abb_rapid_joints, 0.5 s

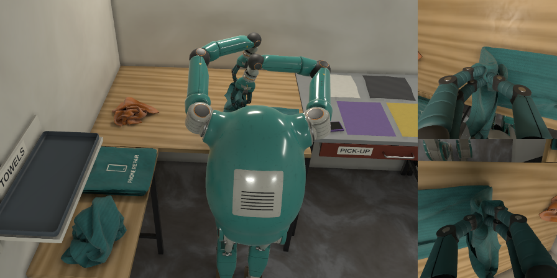R joints 121 41 -62 116 102 -81 13, 354 79 985, -2 31 -95, 0 95 31, 0, tips 0 -16 145, 12 2 146, -12 0 146. L joints 132 38 -86 70 -78 103 -30, 567 67 986, 1 25 -97, 1 -97 -25, 0, tips 0 6 144, 12 -12 145, -12 -8 147. Torso joints 387. Base. Camera -1246 120 2074, 77 4 -63, 6 -100 0
T_ROB_R: MoveAbsJ [120.8,40.8,-62.1,115.6,101.7,-81.4,13.5], vmax, fine, tool0;
T_ROB_R: g_MoveTo 0.4;
T_ROB_R: Set_thumb [0.0,-16.3,145.1];
T_ROB_R: Set_index [11.5,2.2,145.8];
T_ROB_R: Set_middle [-11.5,0.1,146.2];
T_ROB_L: MoveAbsJ [131.9,38.0,-86.1,70.3,-78.1,103.0,-30.4], vmax, fine, tool0;
T_ROB_L: g_MoveTo 0.0;
T_ROB_L: Set_thumb [0.0,6.1,144.4];
T_ROB_L: Set_index [11.5,-12.2,145.1];
T_ROB_L: Set_middle [-11.5,-7.8,146.9];
Set_torso [386.9];
Set_base [0.0,0.0,0.0];

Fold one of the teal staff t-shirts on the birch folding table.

T_ROB_R: MoveAbsJ [120.8,40.6,-62.1,115.5,101.7,-81.5,13.5], vmax, fine, tool0;
T_ROB_R: g_MoveTo 0.0;
T_ROB_R: Set_thumb [0.0,8.3,132.9];
T_ROB_R: Set_index [11.5,-15.1,136.4];
T_ROB_R: Set_middle [-11.5,-18.3,136.0];
T_ROB_L: MoveAbsJ [131.8,38.1,-86.1,70.3,-78.1,102.9,-30.5], vmax, fine, tool0;
T_ROB_L: Set_thumb [0.0,-17.2,130.9];
T_ROB_L: Set_index [11.5,4.4,138.1];
T_ROB_L: Set_middle [-11.5,12.6,136.4];
Set_base [1.0,-26.6,0.0];
